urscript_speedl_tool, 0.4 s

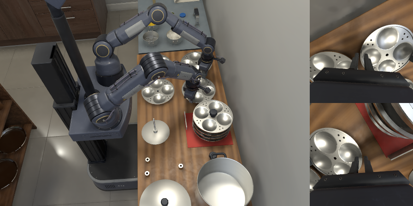R 114 1239 902, 3 100 6, -46 6 -89, 16. L 202 1237 1071, -3 100 -6, -46 -6 -88, 16. Base. Camera 1276, -6 81 58, 100 7 0

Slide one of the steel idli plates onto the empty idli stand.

speedl(in_tool([0.000, 0.001, 0.025, 0.00, 0.00, 0.00]), a=5) # right
rq_move(218) # right
speedl(in_tool([0.000, -0.001, 0.025, 0.00, 0.00, 0.00]), a=5) # left
rq_move(217) # left
set_base([0.000, 0.000, 0.000])
